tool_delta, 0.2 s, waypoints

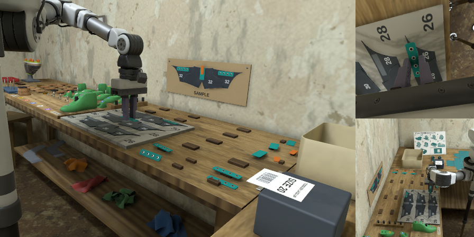R -147 206 820, 0 100 -1, -66 0 -75, 17. Base. Camera 280, 1 24 97, 100 -6 0

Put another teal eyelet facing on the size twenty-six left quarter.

R448500500500500500492
